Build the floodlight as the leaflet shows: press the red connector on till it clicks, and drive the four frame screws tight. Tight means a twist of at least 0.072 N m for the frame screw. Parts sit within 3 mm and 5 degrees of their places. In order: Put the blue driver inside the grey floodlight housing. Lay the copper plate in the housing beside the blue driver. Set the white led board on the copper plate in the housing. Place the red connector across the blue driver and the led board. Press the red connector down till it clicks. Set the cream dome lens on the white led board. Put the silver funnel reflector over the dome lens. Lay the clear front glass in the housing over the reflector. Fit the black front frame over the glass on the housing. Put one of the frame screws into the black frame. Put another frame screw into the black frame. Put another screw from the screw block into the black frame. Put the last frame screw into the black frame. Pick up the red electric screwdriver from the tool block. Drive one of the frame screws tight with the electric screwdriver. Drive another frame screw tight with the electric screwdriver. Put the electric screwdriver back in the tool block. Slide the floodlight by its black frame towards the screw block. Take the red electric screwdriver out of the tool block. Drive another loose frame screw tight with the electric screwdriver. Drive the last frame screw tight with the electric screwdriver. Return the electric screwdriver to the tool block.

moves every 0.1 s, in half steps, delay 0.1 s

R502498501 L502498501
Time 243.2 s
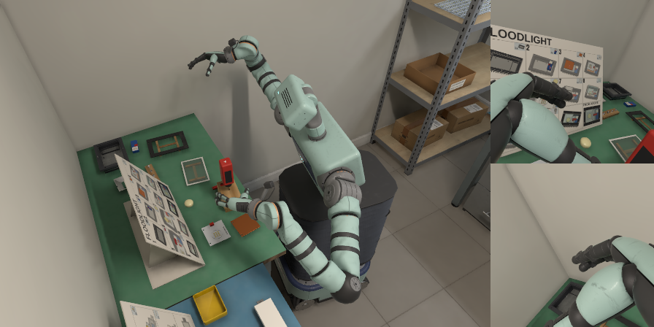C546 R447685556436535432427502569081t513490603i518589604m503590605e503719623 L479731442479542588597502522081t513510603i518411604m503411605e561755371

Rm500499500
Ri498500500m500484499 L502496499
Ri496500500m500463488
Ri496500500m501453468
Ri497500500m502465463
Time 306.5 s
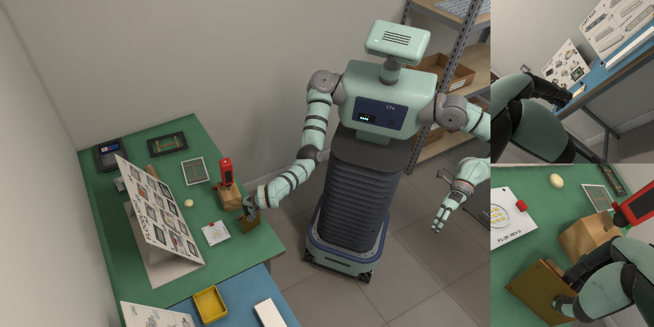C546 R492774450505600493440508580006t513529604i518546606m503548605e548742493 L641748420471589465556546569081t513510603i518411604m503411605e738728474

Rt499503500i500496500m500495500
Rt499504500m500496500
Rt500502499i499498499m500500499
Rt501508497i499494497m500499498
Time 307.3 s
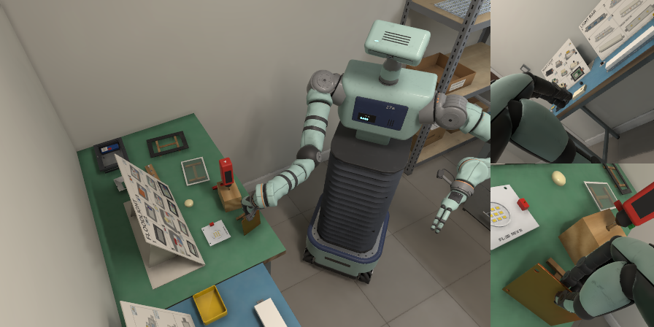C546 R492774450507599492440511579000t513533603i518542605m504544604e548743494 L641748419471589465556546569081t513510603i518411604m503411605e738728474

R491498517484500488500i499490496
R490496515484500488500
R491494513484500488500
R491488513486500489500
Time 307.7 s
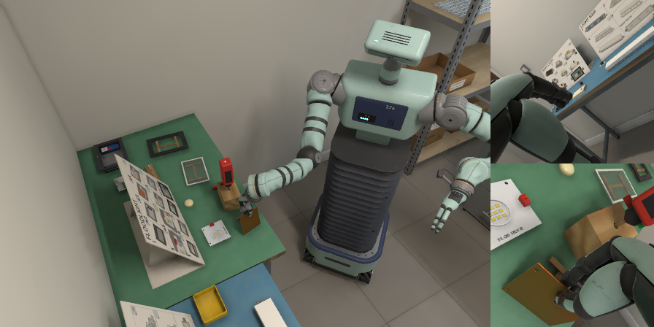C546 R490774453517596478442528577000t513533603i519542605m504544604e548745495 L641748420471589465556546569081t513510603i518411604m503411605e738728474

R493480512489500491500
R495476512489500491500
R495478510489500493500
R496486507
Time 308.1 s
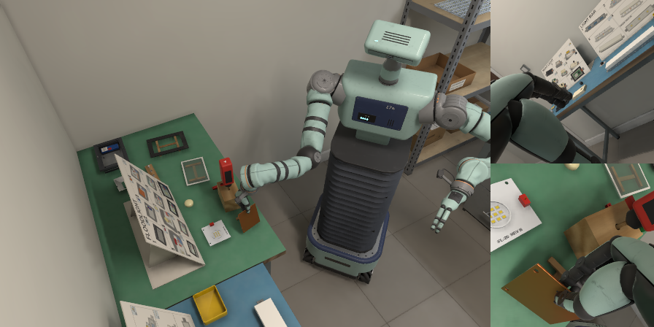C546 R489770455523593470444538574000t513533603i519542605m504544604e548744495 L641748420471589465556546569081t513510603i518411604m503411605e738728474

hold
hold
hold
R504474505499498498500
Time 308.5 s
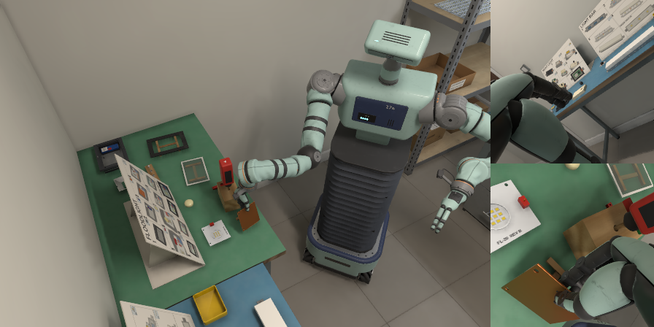C546 R488769455524591468445540573000t513533603i519542605m504544604e548744494 L641748420471589465556546569081t513510603i518411604m503411605e738728474

R511452509499494498500
R534450517497484497500
R554458528496474495500e546506493
R564462539496468495500e557508496
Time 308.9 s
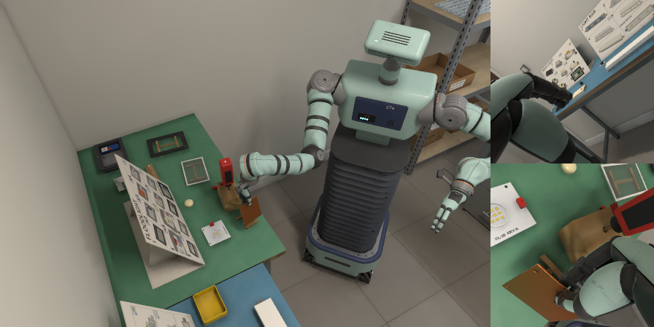C546 R492762457528591468441542569000t513533604i519542605m504544604e552741492 L641748420471589465556546569081t513510603i518411604m503411605e738728474

R564468552496468495500e567498493
R545476572496476493500e557494496
R523486591498486494500e535498498
R501494600501496496500t503513495i497490495m500496499e511504501
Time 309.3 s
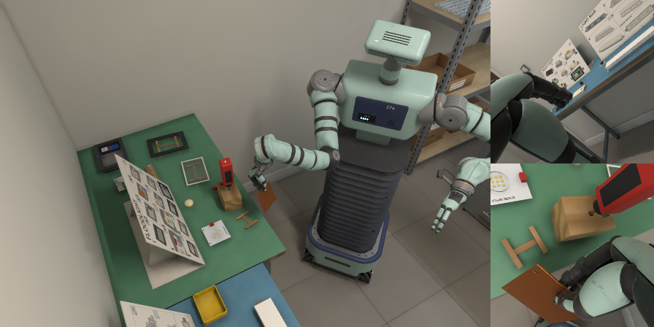C546 R505755468537588471429547553000t513533604i519542605m504543604e566742491 L642748419471589465556546569081t513510603i518411604m503411605e738728474

R485500603501502498500e490508503
R476502603501506498500e476508505
R476504603501506498500e466510506
R476504603501506498500e461510508
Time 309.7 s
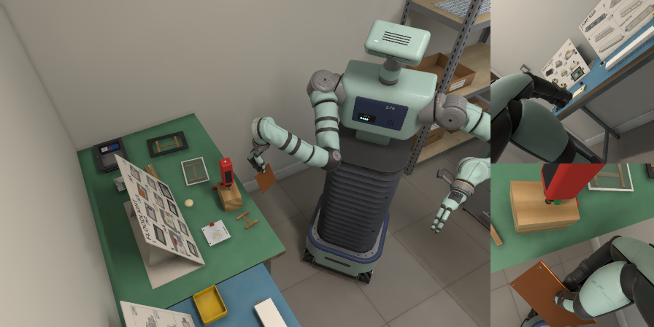C546 R503755493539587470431549553000t514532604i515542605m503542604e563744492 L641748420471589465556546569081t513510603i518411604m503411605e738728474

R475504604502508499500e453510510
R470502603502508499500t501514495m500499499
R463504601499510498500
R453504595499512498500
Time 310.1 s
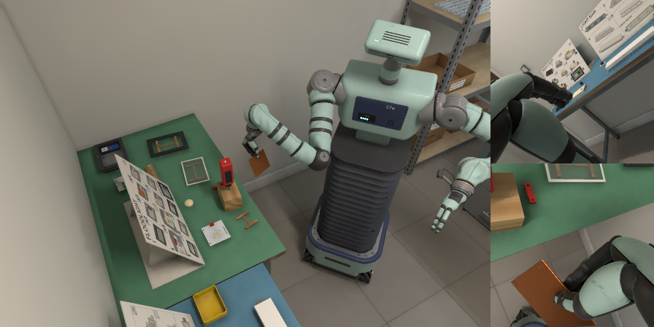C546 R498756512538587468434549556000t514532604i515542605m503542604e555745494 L641748420471589465556546569081t513510603i518411604m503411605e738728474

R446502591499512498500e416488521
R440502585497512497500e415476521
R432502579497514497500e414474528
R424502573498514499500e416468533
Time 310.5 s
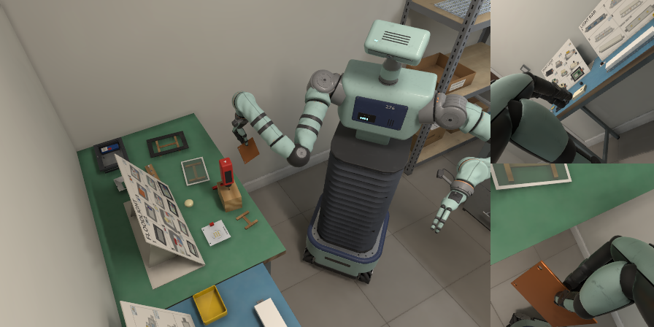C546 R486757532537585463440552561000t513533604i515542605m503543604e536742498 L641748420471589465556546569081t513510603i518411604m503411605e738728474

R419502564498514499500e419464537
R422502553498516499500
R427500543496514499500
R443498532496510499500
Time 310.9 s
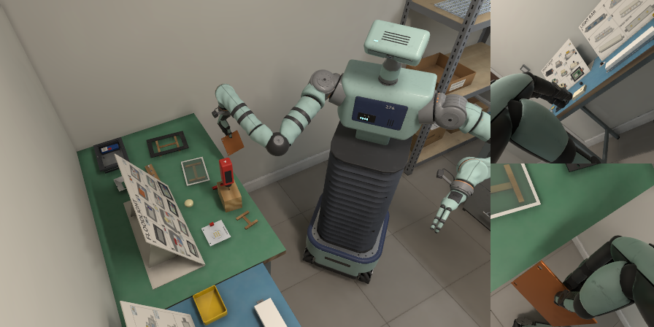C546 R469758545535583456449556565000t513533604i515542605m503543604e518735506 L641748420471589465556546569081t513510603i518411604m503411605e738728474

R461498522498508501500
R479496513t501513495i502488495
R493496504501502502500
hold
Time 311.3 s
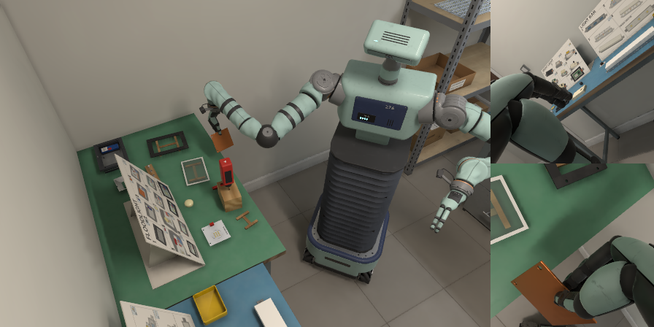C546 R459759550534581453454558567000t513533604i516542605m503543604e510732513 L641748420471589465556546569081t513510603i518411604m503411605e738728474

Ri498492496
hold
hold
B501498500
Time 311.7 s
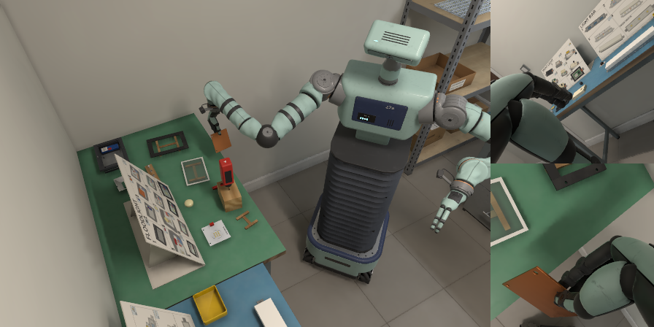C546 R459759550533582453454558567000t513532604i518542605m503544605e510732513 L641748420471589465556546569081t513510603i518411604m503411605e738728474

B502491500
B504482500
B506472500
B508464499
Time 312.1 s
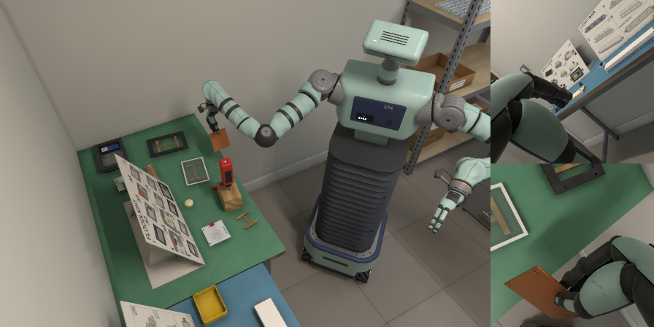C546 R456758550533582453453557567000t513533604i518542605m503544605e506732513 L638748420470589465556546569081t513510603i518411604m503411605e734728474

B510456499
B512449499
B513444499
B514440499
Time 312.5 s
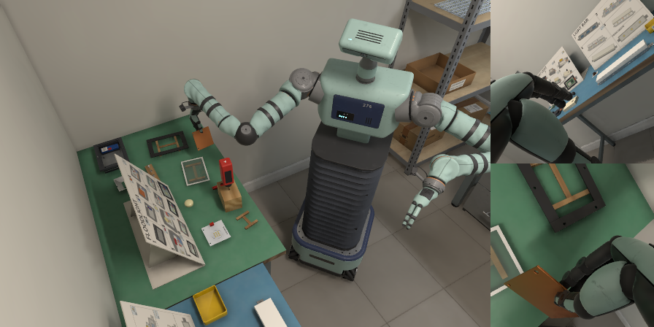C546 R436759555533582453454557567000t513533604i518542605m503544605e487732518 L618748424471589465556546569081t513510603i518411604m503411605e714728478

B515437500
B515435500
B515435499
B515437499
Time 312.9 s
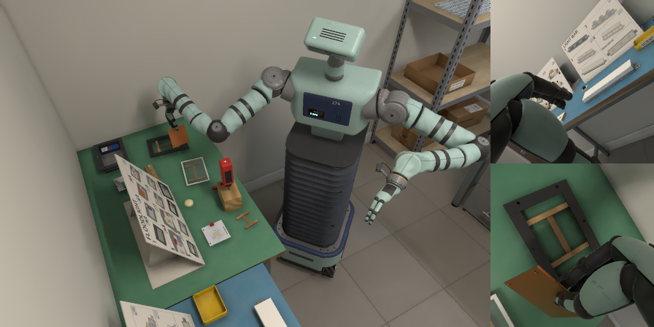C546 R404759561533582453454558568000t513533604i518542605m503544605e451732525 L585748430471589465556546569081t513510603i518411604m503411605e679728485

B514441499
B513445499
B511451499
B510457499
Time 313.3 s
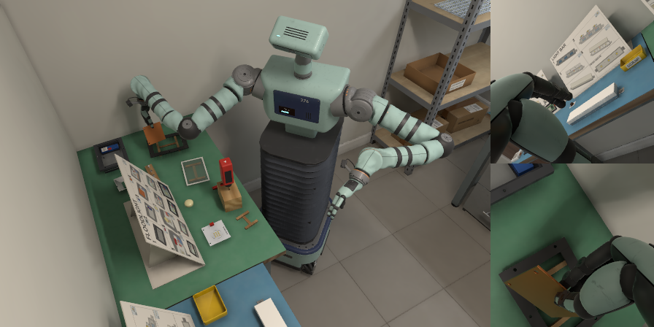C546 R380759567533582453454558568000t513533604i518542605m503544605e432732529 L561748435471589465556546569081t513510603i518411604m503411605e659728488

B508465500
B506474500
B504484500
hold
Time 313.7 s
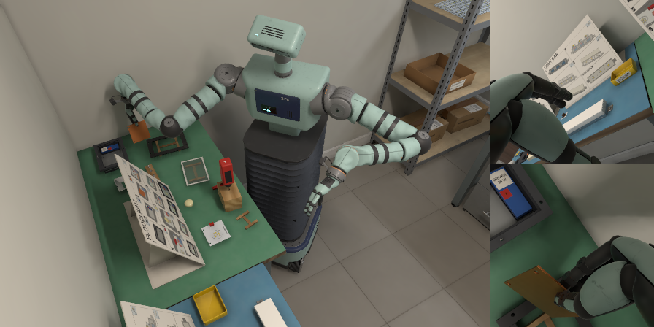C546 R364759570533582452454558568000t513533604i518542605m503544605e416732532 L545748438471589465557546569081t513510603i518411604m503411605e643728491

hold
hold
hold
hold
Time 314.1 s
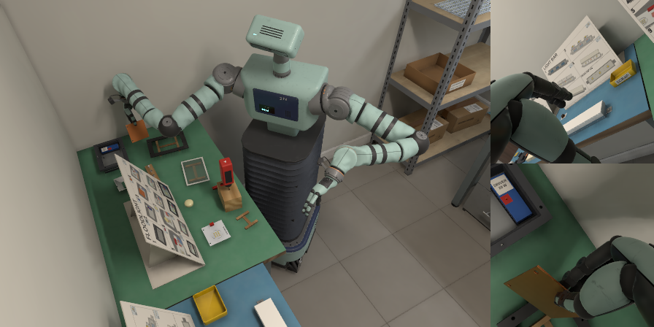C546 R364758570532582453454557568000t513533604i518542605m503544605e414732532 L545748438470589465556546569081t513510603i518411604m503411605e641728492

hold
R501496502 L501504502
R502492501e494504493 L504514501e497520497
Rt503513495i499491496e487508491 L504524501e498532494
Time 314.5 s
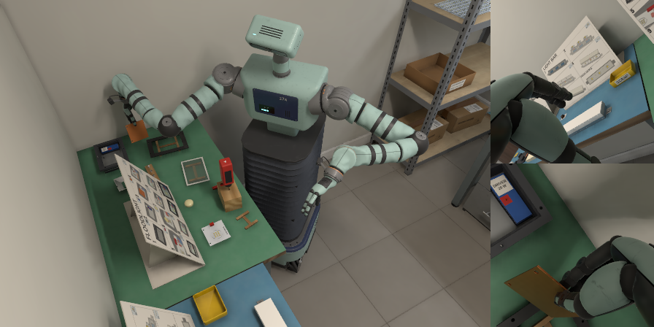C546 R363759570533582453454558568000t513533604i518542605m503544605e414732532 L544749438471589465556546569081t513510603i518411604m503411605e641728492

Re484512488 L502528499e498536492
Re485510490 L500528500500500500500e498534494
Re485510490 L501528502e498534494
R503496503e487510491 L501522504e499530496
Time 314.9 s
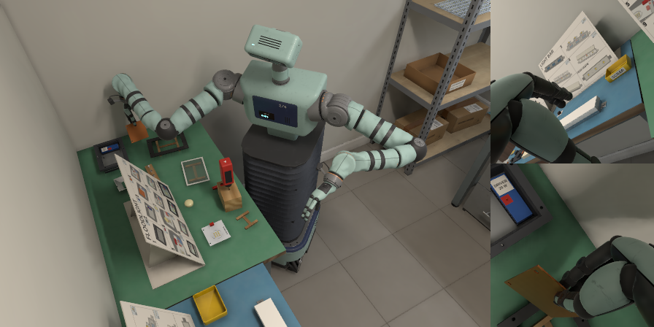C546 R363759570533582453454557568000t513533604i518542605m503544605e411735530 L544756438471589465556545569081t513510603i518411604m503411605e641736491

R503498503e489510493 L503514503e499524496
L503504503e499516498
L503498503
hold
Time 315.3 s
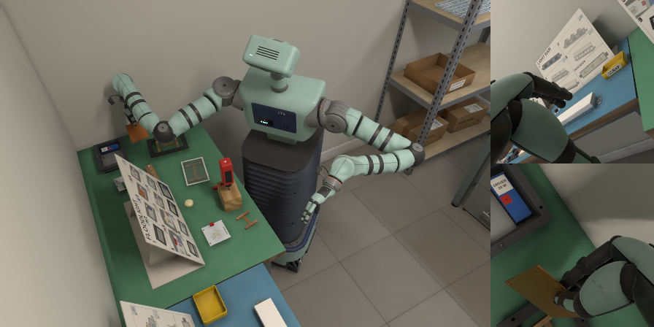C546 R363759570533582453454558568000t513533604i518542605m503544605e408736529 L544760438471589465556546569081t513510603i518411604m503411605e641741491

hold
hold
hold
R483498486497504497500
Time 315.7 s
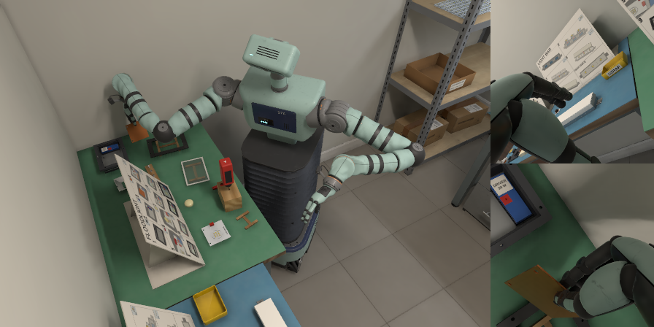C546 R363759570533582453454558568000t513533604i518542605m503544605e409736529 L544759438471589465556546569081t513510603i518411604m503411605e641741491

R462498470493508492500
R444500458490510486500
R430502448489512484500
R420502442487516483500
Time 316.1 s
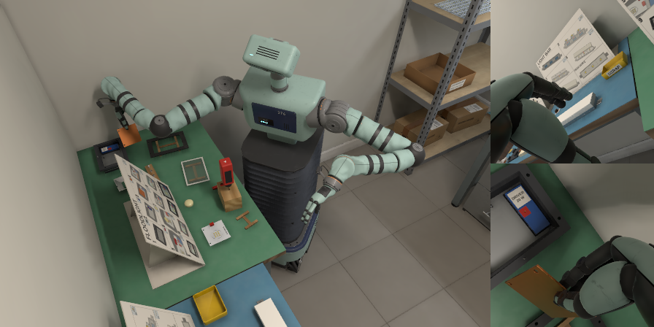C546 R353759562536576446464565567000t513533604i518542605m503544605e406730531 L544759438471589465556546569081t513510603i518411604m503411605e641741491

R420506442487516483500
R433518449488514487500
R448530459489512493500
R470534478495508497500
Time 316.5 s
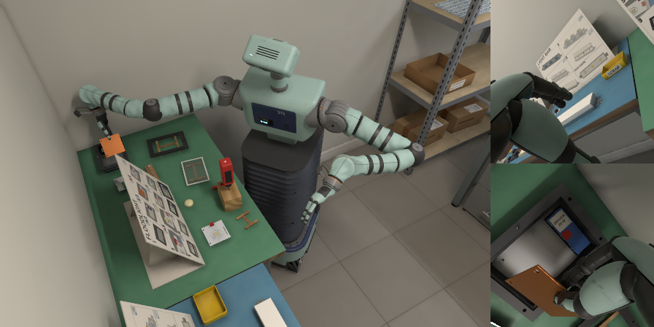C546 R337763550540566436480574564000t513533604i518542605m503544605e398720544 L544759438471589465556546569081t513510603i518411604m503411605e641741491

R491532492
R499518498
hold
R502496501498500501500
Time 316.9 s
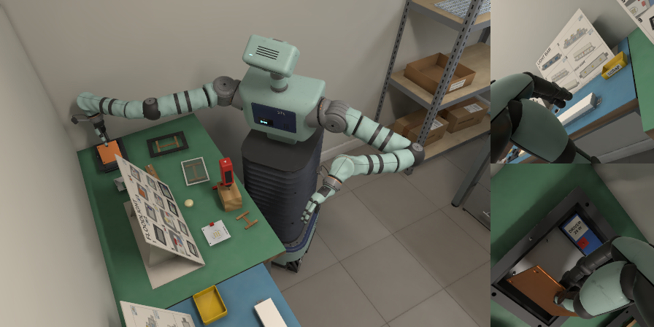C546 R335769547539565435482575563000t513533604i518542605m503544605e396723550 L544759438471589465556546569081t513510603i518411604m503411605e641741491

hold
hold
hold
hold
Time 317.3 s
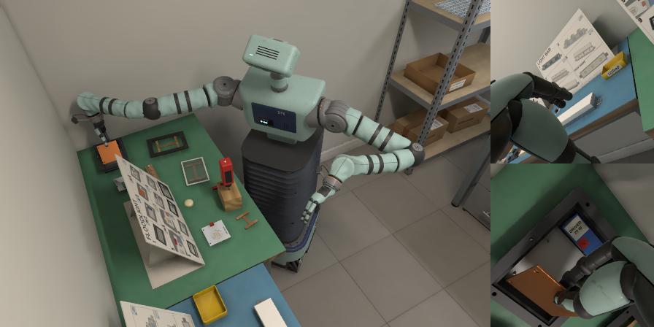C546 R335769548539564434482576563000t513533604i518542605m503544605e396723550 L544759438471589465556546569081t513510603i518411604m503411605e641741491

R504496501
hold
R504494501
hold
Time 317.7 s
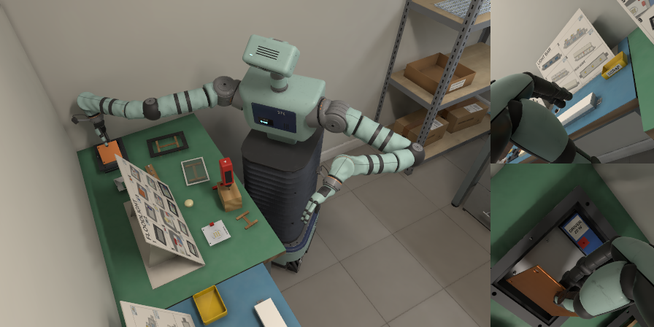C546 R335769547539564434482576563000t513533604i518542605m503544605e396723549 L544759438471589465556546569081t513510603i518411604m503411605e641741491

hold
hold
R502504501498500501500
R502510501496498501500
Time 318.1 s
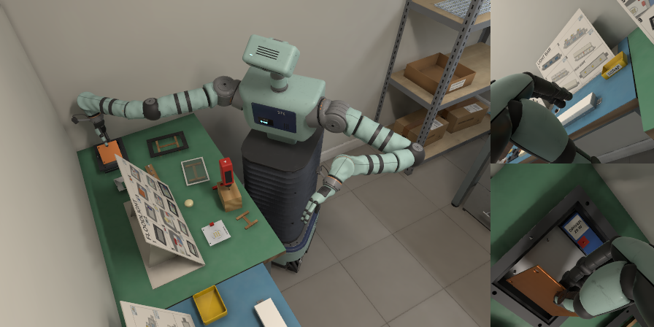C546 R335769547539564434482576563000t513533604i518542605m503544605e396723549 L544759438471589465556546569081t513510603i518411604m503411605e641741491

R502512501494498500500
R503512503494498500500
R503510503
R502508501498500501500
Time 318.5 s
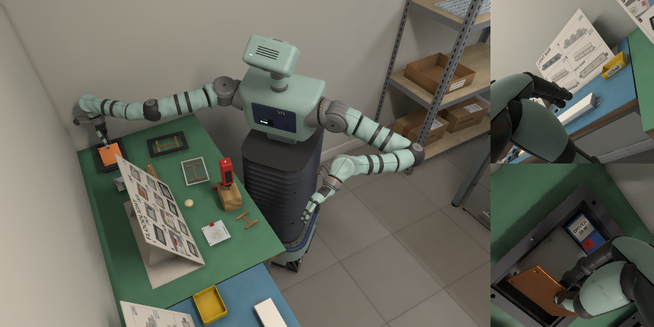C546 R335772548540562432481578560000t513533604i518542605m503544605e396725550 L544759438471589465556546569081t513510603i518411604m503411605e641741491

R502506501498500501500
R503504503498500501500
R503502503
R502498501
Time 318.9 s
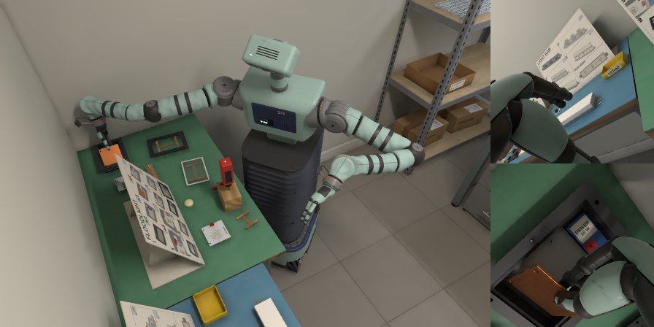C546 R335775548540561431480579559000t513533604i518542605m503544605e396727551 L544759438471589465556546569081t513510603i518411604m503411605e641741491

hold
hold
R501498502498500499500
R501500504495500497500
R501500504
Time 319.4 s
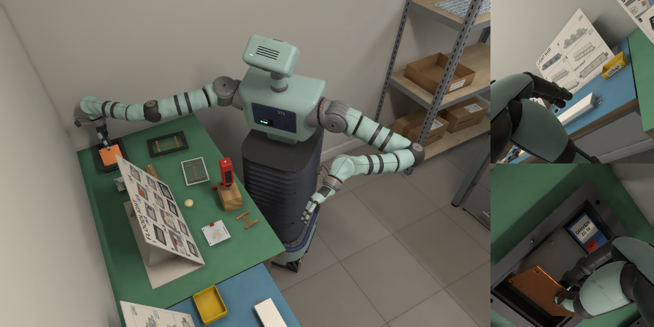C546 R335775548540560431481579558000t513533604i518542605m503544605e396727552 L544759438471589465556546569081t513510603i518411604m503411605e641741491

R501500504498500499500
R501502504498500499500
R502502501498500499500
R502498501
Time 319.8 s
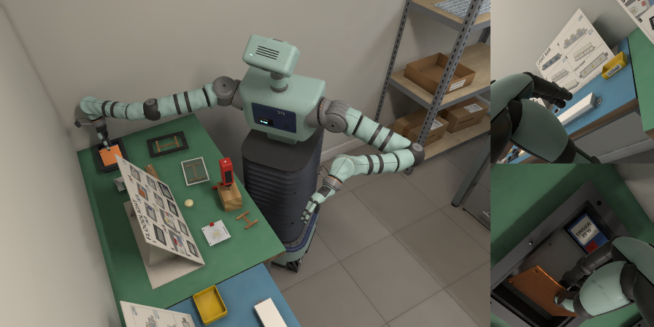C546 R335776548541558430482581556000t513533604i518542605m503544605e395727555 L544759438471589465556546569081t513510603i518411604m503411605e641741491

hold
hold
R504496499506500507500t501510496i499493497
R503496495512500513500t500504499i500498499m500499500
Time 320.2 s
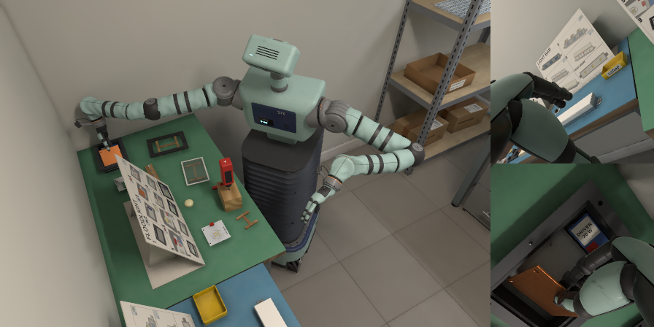C546 R335776548541558429482581556000t513533604i518542605m503544605e395727555 L544759438471589465556546569081t513510603i518411604m503411605e641741491

R502496491516500520500t500499500i500501500m500501500
R501498489521500523500
R500500487525500522500t501499500i500501500m500501500e532540445
R499502490527500521500t501499500i500501500m500502500
